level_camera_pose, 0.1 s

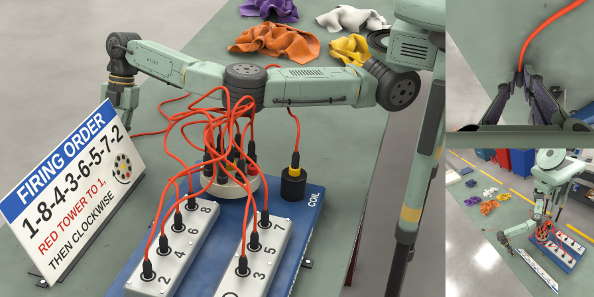R -273 887 1324, -13 94 -33, 93 0 -36, 15. Base. Camera 911, 0 57 82, 100 0 0
R432722581487594467593500464015 B500500500

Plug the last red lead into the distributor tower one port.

R432718581487594467593500464000
